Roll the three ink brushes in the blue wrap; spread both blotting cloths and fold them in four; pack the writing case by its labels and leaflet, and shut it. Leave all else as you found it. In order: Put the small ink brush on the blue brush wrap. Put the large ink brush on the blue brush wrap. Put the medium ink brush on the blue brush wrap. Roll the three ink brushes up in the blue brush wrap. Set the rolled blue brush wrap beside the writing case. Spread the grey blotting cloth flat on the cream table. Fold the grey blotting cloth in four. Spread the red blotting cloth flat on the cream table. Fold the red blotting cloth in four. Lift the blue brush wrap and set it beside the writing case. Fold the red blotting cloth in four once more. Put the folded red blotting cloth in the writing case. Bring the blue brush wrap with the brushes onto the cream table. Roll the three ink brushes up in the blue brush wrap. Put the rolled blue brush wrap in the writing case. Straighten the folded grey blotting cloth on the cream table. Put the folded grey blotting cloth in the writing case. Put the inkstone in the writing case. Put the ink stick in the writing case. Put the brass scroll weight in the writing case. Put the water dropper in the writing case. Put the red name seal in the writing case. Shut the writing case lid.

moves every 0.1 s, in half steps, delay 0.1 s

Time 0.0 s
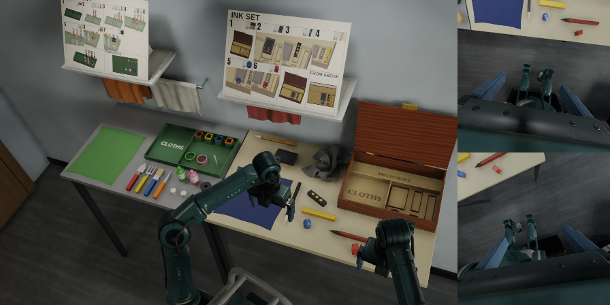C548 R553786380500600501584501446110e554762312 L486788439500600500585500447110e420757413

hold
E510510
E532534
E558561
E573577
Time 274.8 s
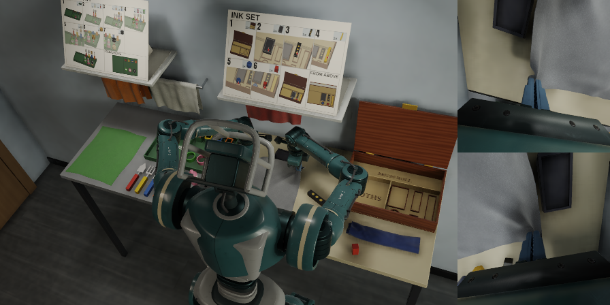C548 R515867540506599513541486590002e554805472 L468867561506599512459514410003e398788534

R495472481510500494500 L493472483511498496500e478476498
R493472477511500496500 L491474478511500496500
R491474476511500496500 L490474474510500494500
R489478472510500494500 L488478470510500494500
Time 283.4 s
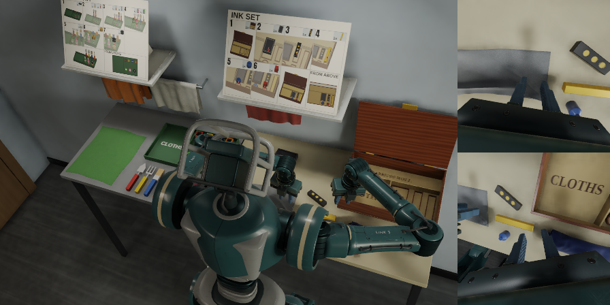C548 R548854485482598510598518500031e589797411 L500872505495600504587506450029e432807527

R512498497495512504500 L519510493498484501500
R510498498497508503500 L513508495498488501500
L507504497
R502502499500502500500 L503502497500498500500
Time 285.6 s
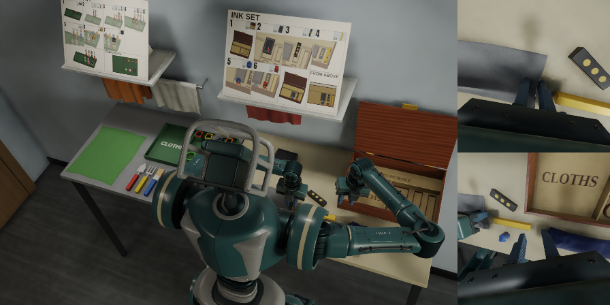C548 R550854485481598509598520493031e589796410 L503878504494600503591507459015e435811525

L491504504500500500494
L493504503500500500494
L493508503
L493508503
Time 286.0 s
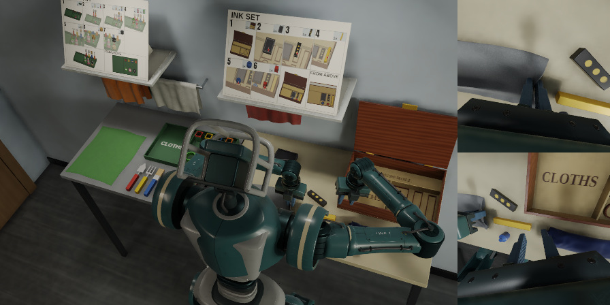C548 R550854485481598509598520493031e589796410 L502878505495600503591506459008e434810525

L491506504
hold
hold
hold
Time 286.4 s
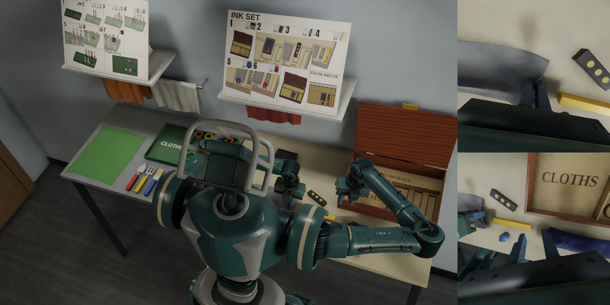C548 R550854485481598509598520493031e589796410 L501878505495600503591506459007e433810525

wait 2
L494500502499500498500
L493492503499500496500
L493484503495500493500
L492478501494500491500
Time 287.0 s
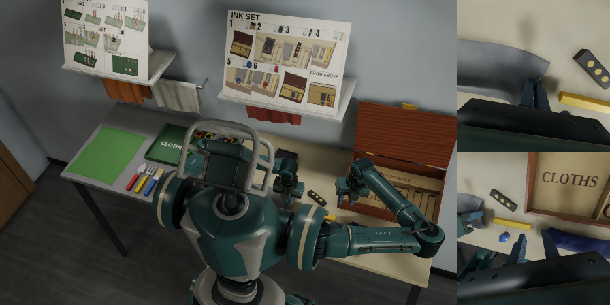C548 R550854485481598509598520493031e589796410 L500876506497600502591503459004e431810526

L493472503496500489495
L493470503496500489500
L491472504496500489500
L489472504494500490500
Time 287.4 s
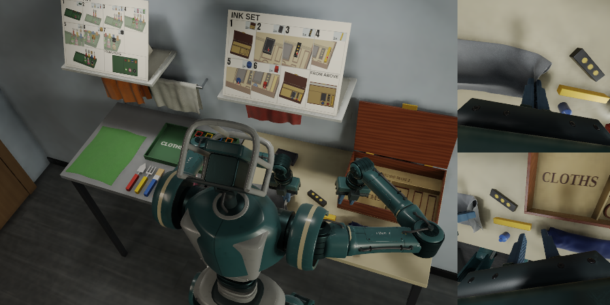C548 R550854485481598509598520493031e589796410 L499870506505600498591495459003e424809529

L484472508493500488500
L478470511494500485500
L470472512494500485500
L468472512492500486500e436488508
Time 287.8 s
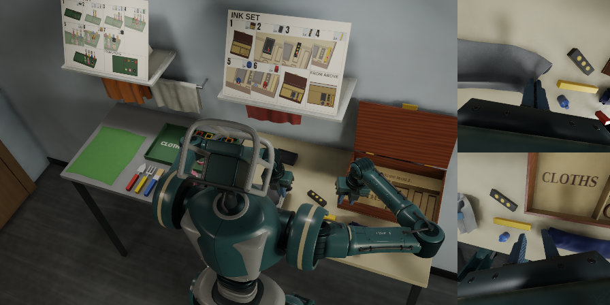C548 R550854485481598509598520493031e589796410 L494864508515599494590484459003e413807531

L472476511493500488500e442488505
L480482510496500491500
L489490504498500494500
hold
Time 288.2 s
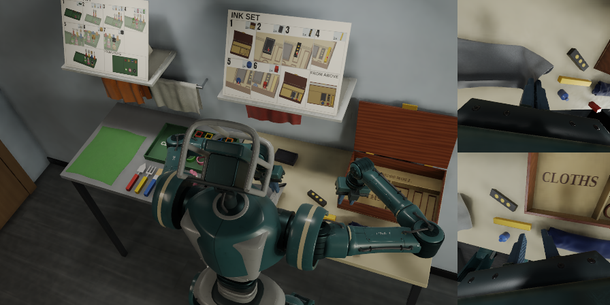C548 R550854485481598509598520493031e589796410 L490860510522597491589476460003e404805531

hold
hold
hold
L487496505499500498500
L474490510498500494500
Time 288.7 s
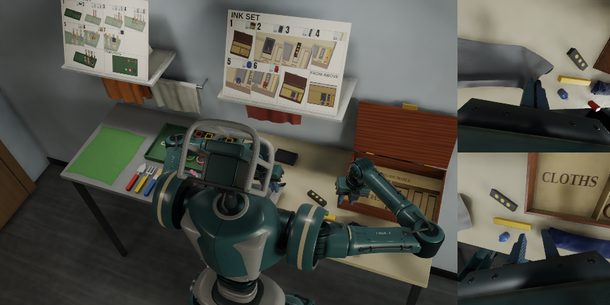C548 R550854485481598509598520493031e589796410 L489860510522597490588476460003e403805531

L465484514495500493500
L461482515494500491500
R500500500 L460484518496500491500
L457490517496500491500
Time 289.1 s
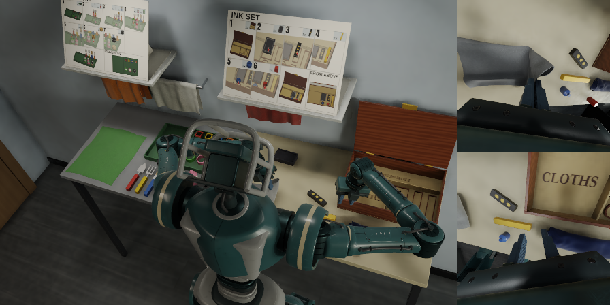C548 R550854485481598509598520493031e589796410 L482857513527595488587470461003e391804530

L458496519496500491500
L458504519495500493500
L460508518494500491500
L460510518496500491500
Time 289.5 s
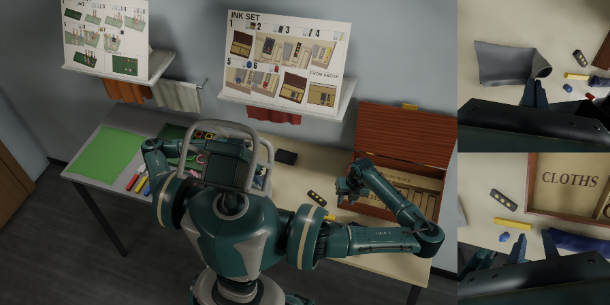C548 R550854485481598509598520493031e589796410 L473857517533593485585464462003e378803526

L460514518496500491500
L462516517497500493500
L465518516497500493500
L467518515497500493500
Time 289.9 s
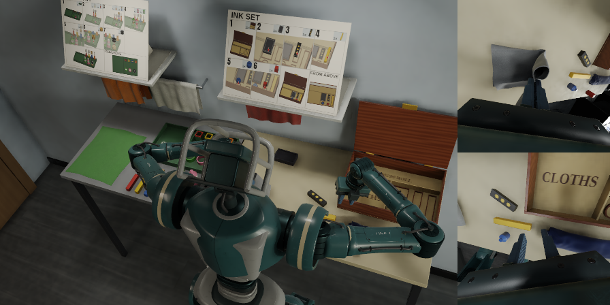C548 R550854485481598509598520493031e589796410 L464860521539590483582457463003e368803521

L467522515497500493500
L468526512496500495500
L474526510496500495500
L480526508498500494500e485496489
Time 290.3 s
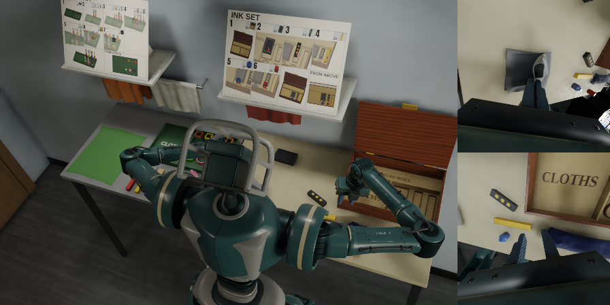C548 R550854485481598509598520493031e589796410 L458864523543588480581453464003e362803517

L484528508
L486528508499500498500
L487530505
L491530504499500498500
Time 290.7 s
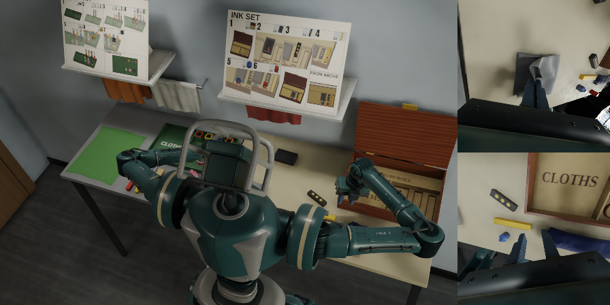C548 R550854485481598509598520493031e589796410 L455871525545587479579451464003e361803515

L493524503
L494518502
L497510503
hold
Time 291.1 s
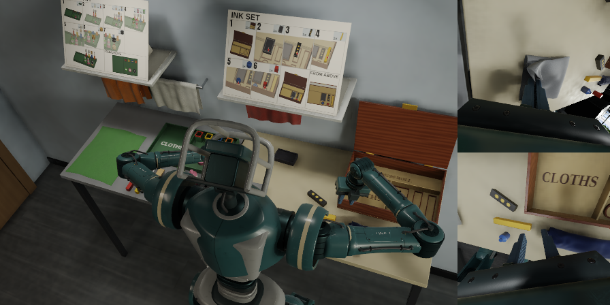C548 R550854485481598509598520493031e589796410 L453875525546587479579450464003e360804514

hold
hold
L498502501
L494504502
L491504504
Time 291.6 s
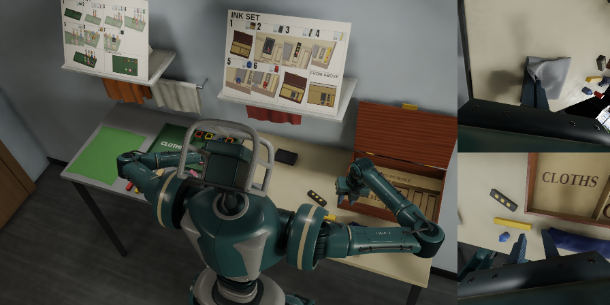C548 R550854485481598509598520493031e589796410 L453875526546587479579450464003e360804514

L493504503500500500510
L494502502500500500504
L498500501500500500503
hold
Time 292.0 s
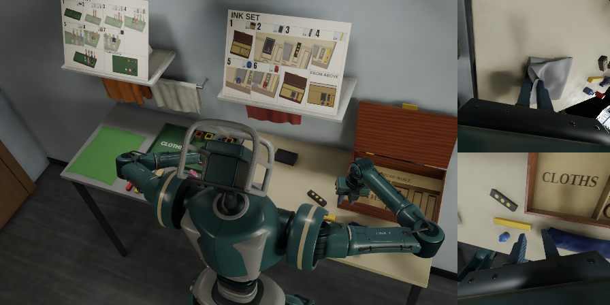C548 R550854485481598509598520493031e589796410 L452876526546587480579450464013e360804514

L500498500500500500503
L500496500
L498494501500500500505
L496488501
L493482505503498501500
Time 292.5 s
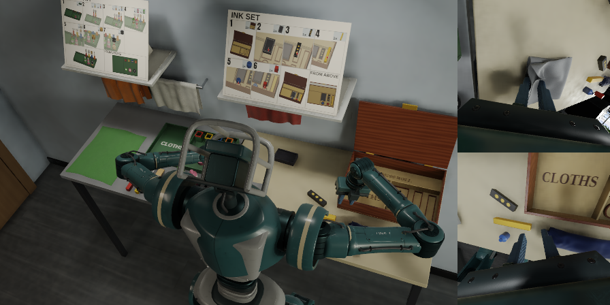C548 R550854485481598509598520493031e589796410 L452875526546587480579450464018e359803514

L491472506505498502500
L488466507506498504500
L488468507506498504500
L491476506503498503503
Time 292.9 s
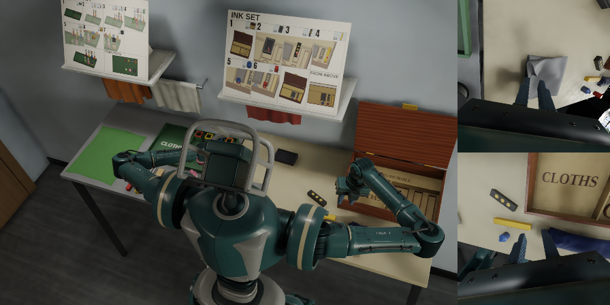C548 R550854485481598509598520493031e589796410 L450869527544588483580453464018e357800512

L495486504
hold
hold
hold
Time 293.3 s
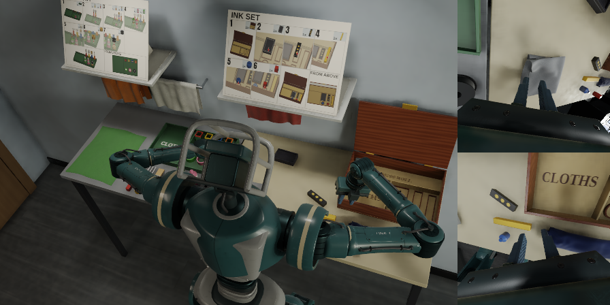C548 R550854485481598509598520493031e589796410 L449866528543589484581454464021e356799512

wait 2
R487500505498502501500 L500496506505506496500
R472502511497504499500e499502526 L501488513508510493500
R462502517497504499500 L498484518512514491500
R456502519499506498500 L498482518513516489500
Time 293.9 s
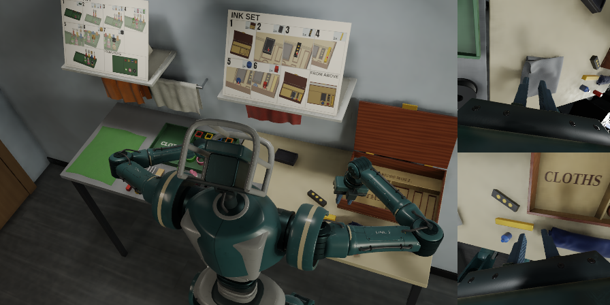C548 R546854487482598508598519491031e589797415 L449864530546588486577453457021e355798512

R450504520500508500500 L497480520515518488500
R446504521497508499500 L498478522516518487500
R445504524497508499500 L499478524518518485500
R443504524497508499503 L499478524518518485500
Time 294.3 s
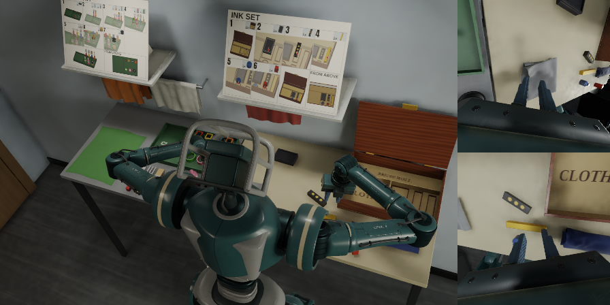C548 R536855491483598507597518486031e587801425 L448861534552585489567452444021e353797510

R440504523497508499500 L499476526520520486500
R439504524497508499500 L499474526520520486500
R439504526500508500500 L498476529522520485500
R439504526498508501500 L497476531522518485500
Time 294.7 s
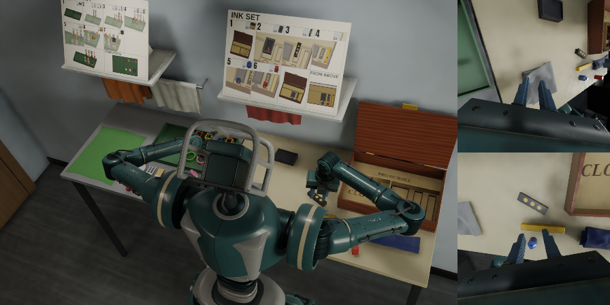C548 R524856496484598507596517480034e582805437 L448856540559580492553454428021e351795508

R441506525497508499500e469510559 L499476530522518485500
R443506524499508498500e468510555 L499478530522518485500
R446506521499506498500e470510548 L499480530523516487500
R450508520497506499500e468512545 L499480530521514488500
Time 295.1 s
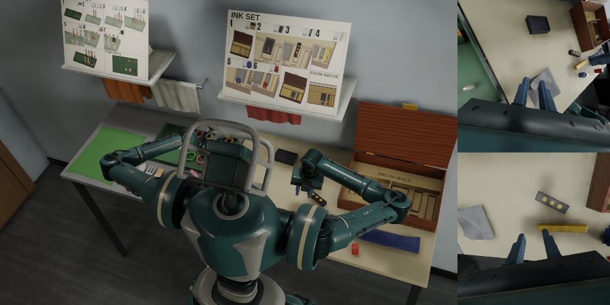C548 R511857501485599507595516474034e575807449 L448851546567574496538462416021e350795507

R452508519e467510543 L500480534521514488500
R454510520500504500500e468510538 L502484538523514487500
R454512520500504500500 L503484542524514484500
R452516521500504500500 L503482546524514484500
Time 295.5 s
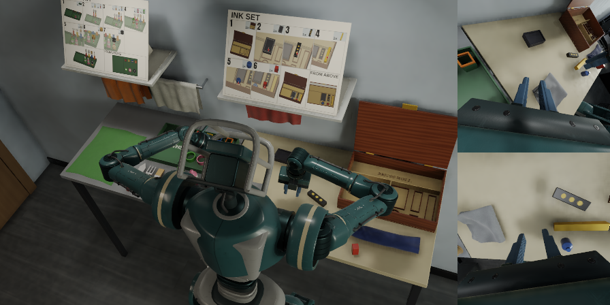C548 R501859505486599506594515471034e568809457 L448847553573568501525473407021e350796507

R450520520499504498500 L503482551526514485500e510506509
R452520519499504498500 L503484552528514485500
R452520519500504500500 L504484554528512485500
R454522520500504500500 L504484554526510485500
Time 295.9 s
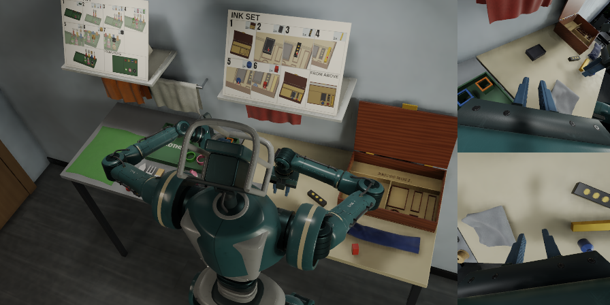C548 R491863509487599506594514468034e559812464 L449844564581559504513489401021e353798509

R456522519 L504484554527508487500
R459522516499502498500 L503484552527508487500
R461522515499504498500 L504486548523506489500
R465520514 L505488545522506489500
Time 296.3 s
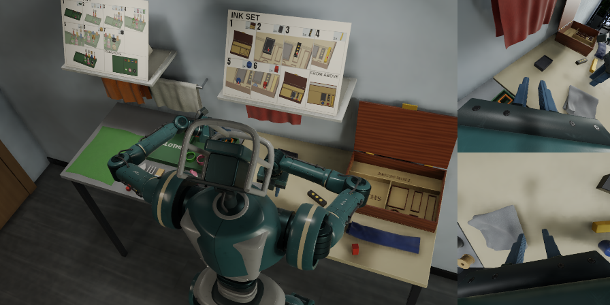C548 R482867513488599505593513466034e551815469 L450840575587549509507507400021e357803512

R469518514500502500500 L503490542520504492500
R475516512 L503490535519502493500
R478512509500502500500 L502492527513502495500
R485508506 L502494521509502496500e509502507
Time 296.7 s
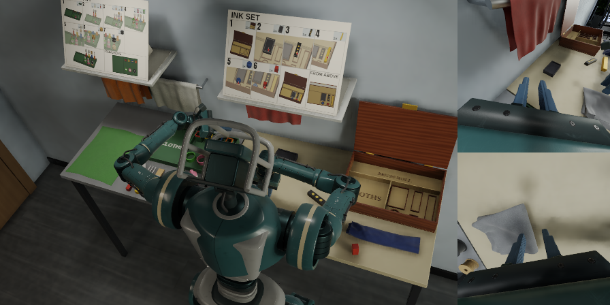C548 R476871515489599505593512465034e545817472 L450838583590542513505520402021e361806514

R491504504 L501496513506500498500
hold
hold
hold
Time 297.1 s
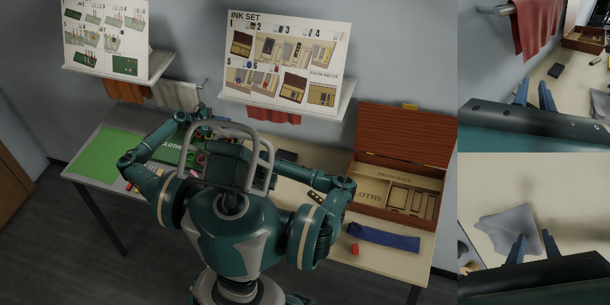C548 R474872516489599505593512464034e544817472 L450838585590541514504523403021e361806514

R500508500
R498516501500498500500
R496522501500496500500
R494524502500496500500
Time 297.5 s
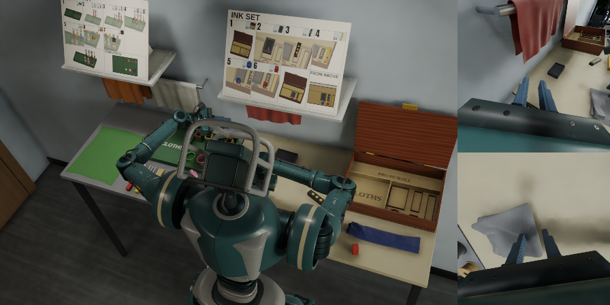C548 R474875516489599505593512465034e543818472 L450838585590541514504523403021e361806514

R496522501500496500500
R496518501
hold
hold
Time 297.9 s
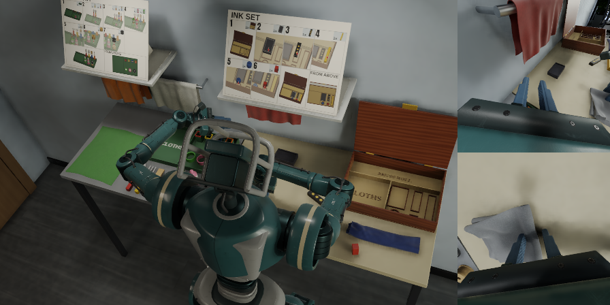C548 R473878517489599505594512467034e542820472 L450838585590541514504523403021e361806514

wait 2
R498504501500500500493
R496502501500500500486
R491502504 L500500500
R493502503501500502492
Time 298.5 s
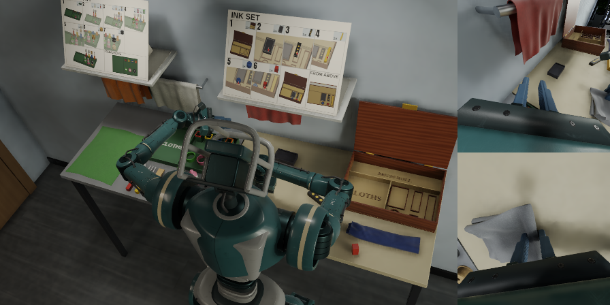C548 R473878517489599505594512467020e541820472 L450838585590541514504523403021e361806514

R494500502e499494503
R497502503500500500493
R494502502500500500493
R494502502500500500494
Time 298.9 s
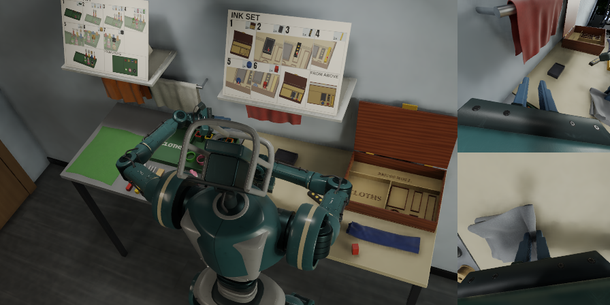C548 R472878517489599505594512467011e540819473 L450838585590541514504523403021e361806514

R494500502500500500494
R496502501500500500495
R498504501500500500495
hold
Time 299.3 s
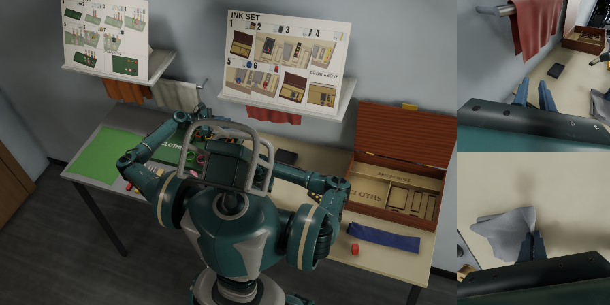C548 R471878518489599505594512467004e540819473 L450838585590541514504523403021e361806514

hold
hold
R500504500500500500490
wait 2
R498490501502498499500
R499476503503494497500
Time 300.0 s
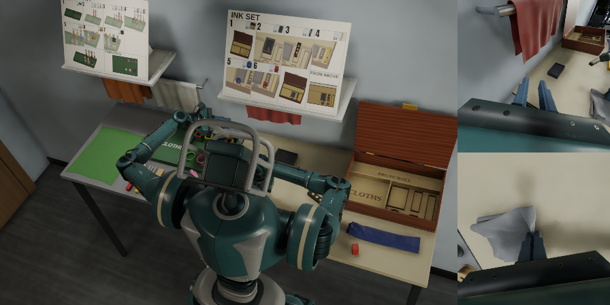C548 R471878518489599505594512467004e540818473 L450838585590541514504523403021e361806514

R500464504505492496500
R500456506504492494500
R500452506506490493500
R498450507508488493500
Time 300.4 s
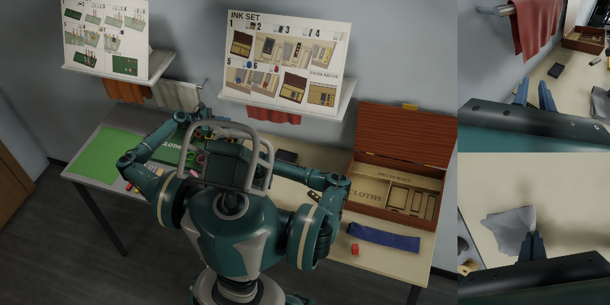C548 R471870519492599508596510473004e540814475 L450838585590541514504523403021e361806514

R500452506508488493500
R503452507507488491500
R507454508509486490500
R510456509511484489500e505462513
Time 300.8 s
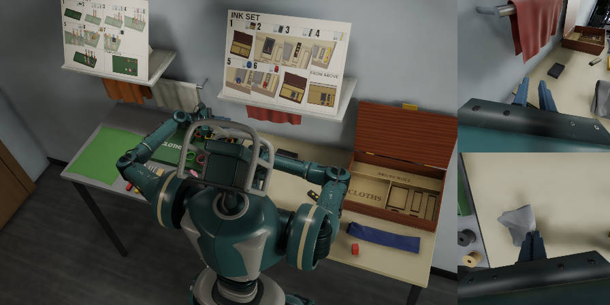C548 R471860520497599513598506482004e540808478 L450838585590541514504523403021e361806514

R518454512512480487500
R525452514511478485500
R531452514512478482500
R536454516514476480500
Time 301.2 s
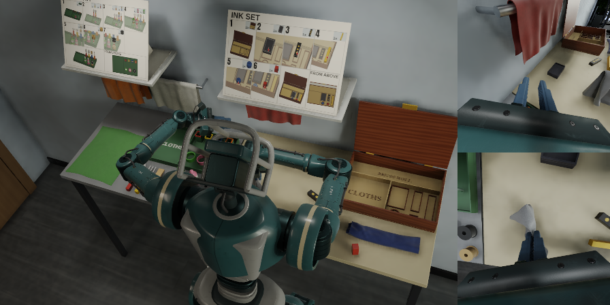C548 R475850523504598522600497496004e542800480 L450838585590541514504523403021e361806514

R541456516515474479500
R543458517513474478500
R543464517513474478500
R544470519511476479500
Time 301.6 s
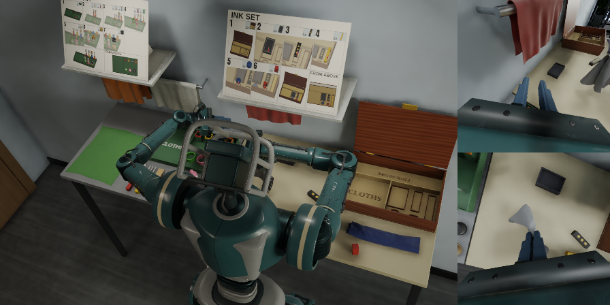C548 R484841526513594533597481514004e547792479 L450838585590541514504523403021e361806514

R544478519512476480500
R544486519510476481500
R544494519508478482500
R545498521507478484500
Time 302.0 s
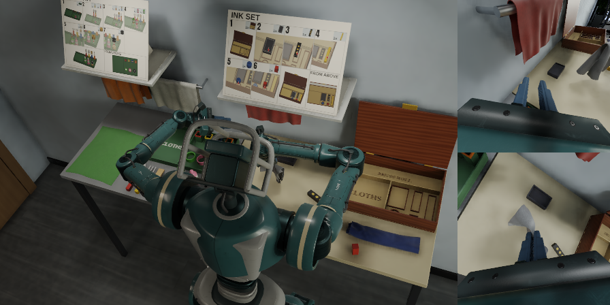C548 R493837530520588543590466528004e552787477 L450838585590541514504523403021e361806514

R547502522506478483500e531484481
R551504525506476483500e528480483
R553506526503476481500e531484479
R558506527503476481500
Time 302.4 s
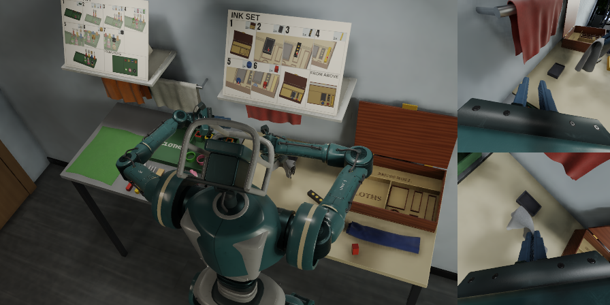C548 R503838535523584550579454541004e558784473 L450838585590541514504523403021e361806514

R558502529505478479500
R558506529505478479500
R558506529503478480500
R558508529502478482500
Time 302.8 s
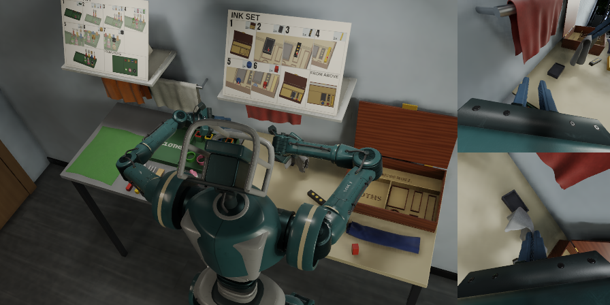C548 R515839541526579556564443551004e564783469 L450838585590541514504523403021e361806514

R556508528502480482500
R553506526502482482500
R548506524502482482500
R545504521502484484500e514490486
